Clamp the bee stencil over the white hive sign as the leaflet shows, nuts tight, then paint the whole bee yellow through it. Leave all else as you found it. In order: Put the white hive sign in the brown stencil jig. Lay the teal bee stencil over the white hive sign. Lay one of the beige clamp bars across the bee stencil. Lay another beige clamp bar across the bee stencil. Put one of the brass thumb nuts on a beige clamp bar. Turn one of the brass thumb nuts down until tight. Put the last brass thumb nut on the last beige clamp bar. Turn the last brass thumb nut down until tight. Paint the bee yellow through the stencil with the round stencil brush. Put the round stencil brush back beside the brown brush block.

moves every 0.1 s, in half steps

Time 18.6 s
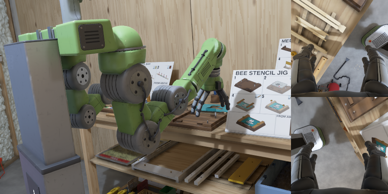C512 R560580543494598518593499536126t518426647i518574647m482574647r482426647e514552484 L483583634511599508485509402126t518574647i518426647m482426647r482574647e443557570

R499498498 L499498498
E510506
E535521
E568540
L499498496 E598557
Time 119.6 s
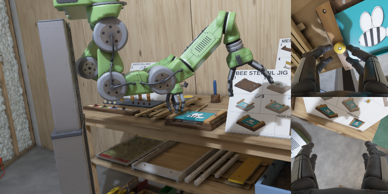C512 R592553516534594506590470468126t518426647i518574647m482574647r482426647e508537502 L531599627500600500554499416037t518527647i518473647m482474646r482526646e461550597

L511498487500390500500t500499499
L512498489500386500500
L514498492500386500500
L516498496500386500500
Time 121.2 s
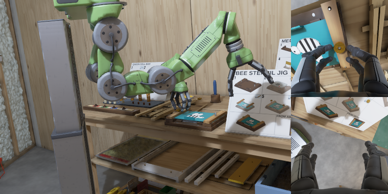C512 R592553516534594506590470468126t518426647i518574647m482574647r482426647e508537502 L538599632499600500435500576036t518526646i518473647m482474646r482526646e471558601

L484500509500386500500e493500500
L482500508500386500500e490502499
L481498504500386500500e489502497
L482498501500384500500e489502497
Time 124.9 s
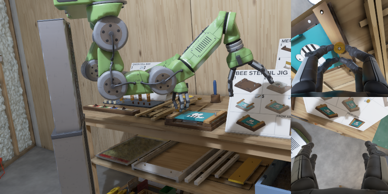C512 R592553516534594506590470468126t518426647i518574647m482574647r482426647e508538502 L539599631500600500470500596023t518519646i518480647m482491643r482508643e469549600

L497500483502614499500r500503501e494498494
L496500484499614498500t500493498i500513496m500502500r500498500e492504493
L494498485500614500500t500489496i500519493m500508497r500492497e493506495
L489498485500616500500t500485495i500524490m500513494r500487494e490504494
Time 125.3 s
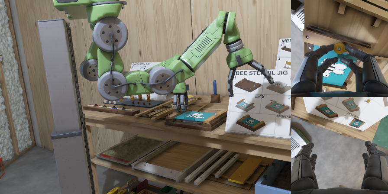C512 R592553516534594506590470468126t518426647i518574647m482574647r482426647e508538502 L538599627500600500549500587023t518519646i518480647m482491643r482508643e468549599

L486500487500616500500t500487496i500523491m500509496r500491496e487504494
L485498490500616500500t500488496i500519493m500504498r500496498e487502494
L483498494500614500500t500490497i500516495m500501500r500499500e488504495
L482500497500614500500t500492498i500513496m500498501r500502501e488504495
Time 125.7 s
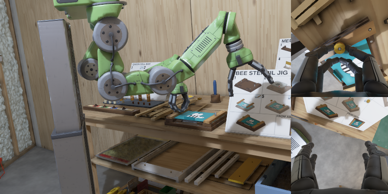C512 R592553516534594506590470468126t518426647i518574647m482574647r482426647e508538502 L536599625500600500597500523022t519519646i518481647m482493642r482506642e465550597

L481500499500614500500t500494498i500511496m500497501r500503501e488502495
L481500504500616500500t500495498i500509497m500495502r500505502e489502497
L483500507500616500500t500496499i500507498m500494502r500506502e492502498
L484500509500616500500i500506498e495500499
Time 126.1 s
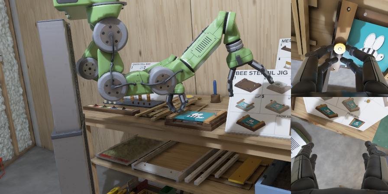C512 R592553516534594506590470468126t518426647i518574647m482574647r482426647e508538502 L532599626500600500583500444023t519520647i518481647m482489644r482510644e462550597

L485500511500616500500t500493498i500510497m500501500r500499500e496500500
L490500510500590500500t500492497i500512495m500504498r500496498e498500501
L494498506500546500500t499491497i500513495m500505498r500495498e501500502
Lt500496498i500506498m500501499r500499499
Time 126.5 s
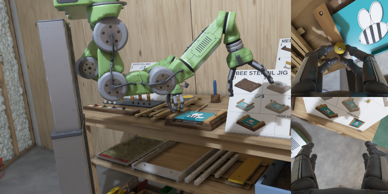C512 R593553516534594506590470468126t518426647i518574647m482574647r482426647e508538502 L531599628500600500536500407023t519520647i518481646m482490643r482509643e461550597

Lt500500501i500499500m500497501r500503501
L499498498500500500500t500501500i500498500m500495501r500505501
Lt500502500i500498500m500495501r500505501
Lt500502499i500498500m500495501r500505501
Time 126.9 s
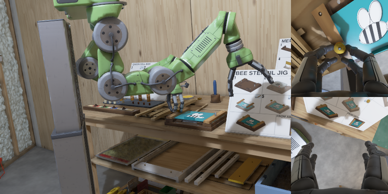C512 R592553516534594506590470468126t518426647i518574647m482574647r482426647e508538502 L531599628500600500535500406027t519522647i518479647m482487644r482512644e461550597

L497500499t500503500i500497500m500496501r500504501
Lt500505500i500495500m500491501r500510501
Lt500503500m500491502r500510502
Lm500492502r500509502
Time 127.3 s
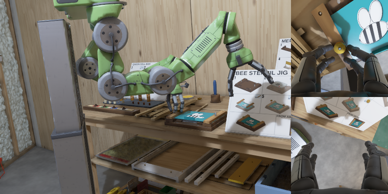C512 R592553516534594506590470468126t518426647i518574647m482574647r482426647e508538502 L531599628500600500535500406036t519526647i518475647m482479645r482521645e461550597

Lm500495501
L501498497500476500500
L504496491500432500500
L509496488500398500500r500501500
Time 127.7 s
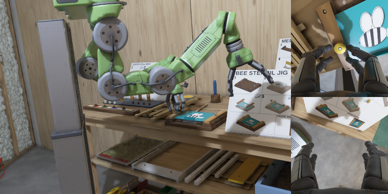C512 R592553516534594506590470468126t518426647i518574647m482574647r482426647e508538502 L531599627500600500554500416037t519526647i518473647m482474646r482526647e462551597

L512498489500386500500
L513498490500386500500
L513498495500386500500
L515498498500386500500
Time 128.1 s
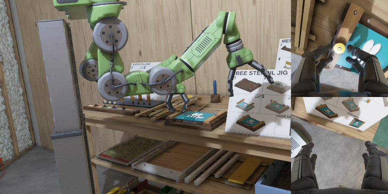C512 R592553516534594506590470468126t518426647i518574647m482574647r482426647e508538502 L534599625500600500598500482037t519526647i518473647m482474646r482526647e464556597

L514500501500384500500
L514500504500384500500
L512500509500386500500e518508508
L511498512500386500500e517498509
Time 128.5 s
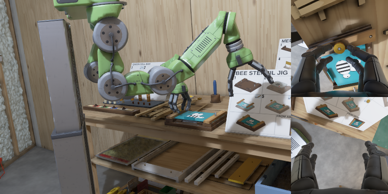C512 R592553516534594506590470468126t518426647i518574647m482574647r482426647e508538502 L537599626500600500580500560037t519526647i518473647m482474646r482526647e469559599

L507498512500386500500e514498508
L505498513500384500500e513500506
L502498515500384500500e509500508
Re497494499 L498498517500386500500e506500506
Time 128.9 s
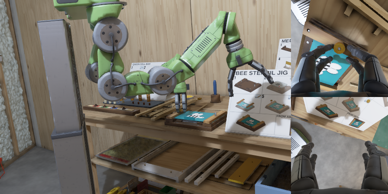C512 R592553516534594506590470468126t518426647i518574647m482574647r482426647e508538502 L539599629500600500510500599037t519526647i518473647m482474646r482526647e471559600

L496498516500386500500e503500505
L492500514500386500500e500500504
L489498513500386500500e498502504
L485498511500384500500e495502503
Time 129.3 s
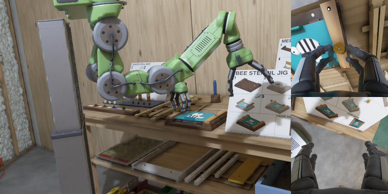C512 R592553516534594506590470468126t518426647i518574647m482574647r482426647e508537502 L538599632500600500435500576037t519526647i518473647m482474646r482526647e471559601

L483498507500384500500e494502501
L482500505500386500500e490500499
L480500502500386500500e489498497
L481498499500386500500e488498495
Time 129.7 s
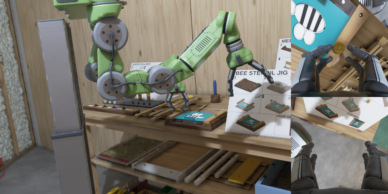C512 R592553516534594506590470468126t518426647i518574647m482574647r482426647e508537502 L535599634500600500400500504037t519526647i518473647m482474646r482526647e469559601

L481498495500384500500e488500495
L483500491500384500500e488504495
L486500487500386500500e490510494
Re503500501 L488500486500386500500e493516495
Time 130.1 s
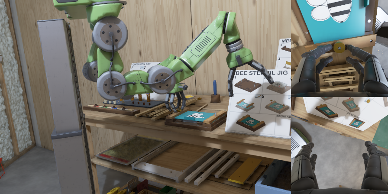C512 R592553516534594506590470468126t518426647i518574647m482574647r482426647e508537502 L531599632500600500430500429037t519526647i518473647m482474646r482526647e466560599

L491500484500386500500
L494502485500410500500
L498500492500454500500
hold
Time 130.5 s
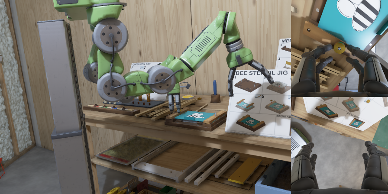C512 R592553516534594506590470468126t518426647i518574647m482574647r482426647e508537502 L530599630500600500483500401037t519526647i518473647m482474646r482526647e465563599

hold
L497498499500500500500
L497498502500512500500
L499498505500534500500
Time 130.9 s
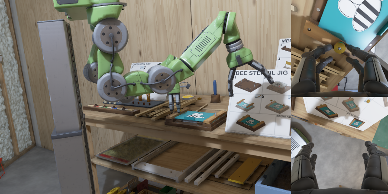C512 R592553516534594506590470468126t518426647i518574647m482574647r482426647e508537502 L530599630500600500481500402037t519526647i518473647m482474646r482526647e465563599

L499500505501540502500t500495500i500505500m500505500r500495500
L499500503501524502500
Lt500495500i500505500r500495500
Lt500495500i500505500m500505500r500495500
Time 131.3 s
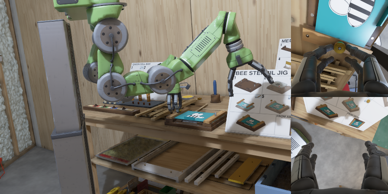C512 R592553516534594506590470468126t518426647i518574647m482574647r482426647e508537502 L530599631499600500463500407028t519522647i518478647m482478646r482522647e465562599

L497498499t500496499i500506499m500505499r500494499
Lt500486495i500520493m500519493r500481493
Lt500476489i500533483m500532484r500468484
Lt500476488i500535481m500529484r500471484
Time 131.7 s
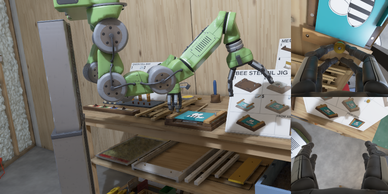C512 R592553516534594506590470468126t518426647i518574647m482574647r482426647e508537502 L530599631499600500464500407022t519519646i518481646m482494641r482506641e465562599

L499496503500526500500t500477490i500531485m500516492r500484492
L505496509499570498500t500482493i500526489m500510496r500490496
L509498511499604498500t499485495i500522492m500507498r500493498
L511496512500616500500t499487496i500519493m500504499r500496499
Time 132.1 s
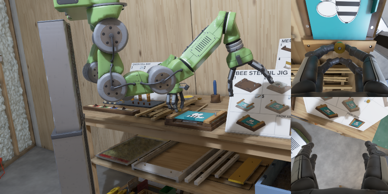C512 R592553516534594506590470468126t518426647i518574647m482574647r482426647e508537502 L531600632500600500428499430022t519519646i518481646m482494642r482506642e466560599

L514496508500618500500t500489497i500516495m500501500r500499500e510474506
L516498504500618500500t500492497i500512496m500498501r500502501
L516498500501620497500t500494498i500510497m500496502r500504502
L514498497501620497500t500495498i500507498m500494502r500506502
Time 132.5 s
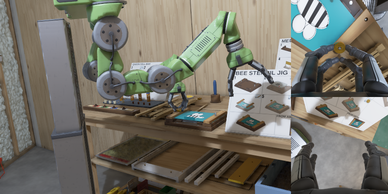C512 R592553516534594506590470468126t518426647i518574647m482574647r482426647e507537502 L535599634499600500400499508023t519519647i518480647m482492643r482508643e468555600

L514498492500618500500i500506498m500494502r500506502
L512498489500618500500t500496499i500505499m500495502r500506502
L510498485500620500500t500497499m500496501
L507498484500618500500
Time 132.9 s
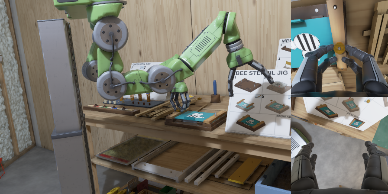C512 R593553516534594506590470468126t518426647i518574647m482574647r482426647e507537502 L538599632500600500440500580024t519519647i518479647m482486645r482514646e469552600

L504498484500618500500
L501498481499618498500
L498498480499620498500t500495499i500508498m500502500r500498499
L494498481500620500500i500508497m500503499e492496493
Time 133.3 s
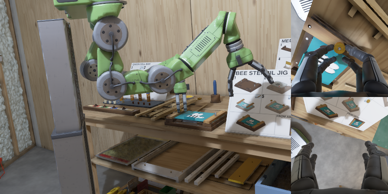C512 R592553516534594506590470468126t518426647i518574647m482574647r482426647e507537502 L539599628500600500520500598024t519520647i518480647m482485645r482515646e468549599

L490498483502620499500t500494498i500508497r500497499e492506493
L487498485500618500500i500507498m500501500r500499500e490508494
L484498488500618500500t499495498i500505498m500499500r500501500e488502495
L482498492500618500500t499496499i500504499m500497501r500503501e487500494
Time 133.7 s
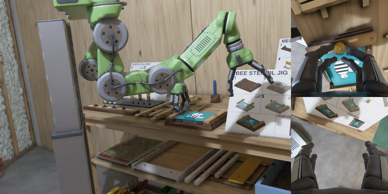C512 R593553516534594506590470468126t518426647i518574647m482574647r482426647e508537502 L537599625500600500587500549024t519520647i518480647m482487645r482513645e466550598

L481498495500620500500e486502496
L480498498500620500500t500495499i500506498m500500501r500500499e488502495
L479498500500618500500t500494498i500507498m500502499r500498499e489502497
L480500505500618500500e492502498
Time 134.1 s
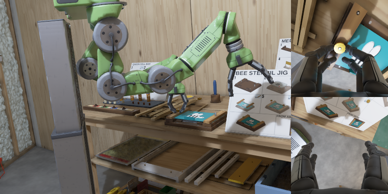C512 R592553516534594506590470468126t518426647i518574647m482574647r482426647e508537502 L533599625500600500594500467024t519520647i518480647m482485646r482514645e462550597

L483500510500620500500i500506498m500501499e495502499
L484498512500620500500t500495498m500499500r500501500e496498500
L487498510500592500500t500494498i500507498m500500501r500500501e498498501
L494498506500548500500i500508498m500501500r500499500e501500502
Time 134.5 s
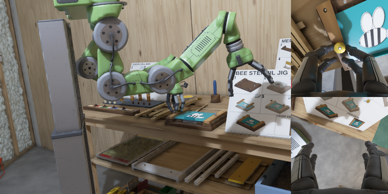C512 R593553516534594506590470468126t518426647i518574647m482574647r482426647e508537502 L531599627500600499543499410024t519520647i518480647m482486645r482514645e461550596

Lt500497499i500504499m500501500r500499500e503502501
L497498499t499500500i500500501m500500499
Lt500501500i500499500m500499500r500501500
Lt500502500i500498500m500497500r500503500
L497500499t500502500i500498499m500496500r500504500
